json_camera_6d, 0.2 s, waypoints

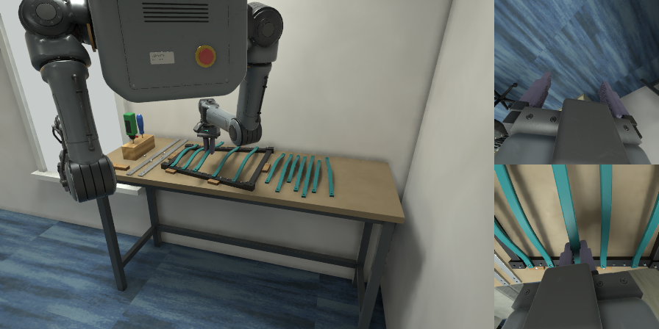R -173 -63 1435, -1 90 43, 96 12 -24, 16. L -552 66 1051, 0 91 42, 93 -16 34, 94. Base. Camera 641, 0 -91 -42
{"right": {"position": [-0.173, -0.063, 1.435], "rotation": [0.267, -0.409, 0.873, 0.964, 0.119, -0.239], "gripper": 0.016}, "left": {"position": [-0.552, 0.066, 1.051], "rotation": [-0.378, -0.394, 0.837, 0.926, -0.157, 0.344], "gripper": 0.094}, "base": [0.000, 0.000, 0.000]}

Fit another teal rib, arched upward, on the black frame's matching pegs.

{"right": {"position": [-0.166, -0.064, 1.463], "rotation": [0.267, -0.409, 0.873, 0.964, 0.119, -0.239], "gripper": 0.000}, "left": {"position": [-0.551, 0.066, 1.051], "rotation": [-0.378, -0.394, 0.837, 0.926, -0.157, 0.344], "gripper": 0.094}, "base": [0.000, 0.000, 0.000]}
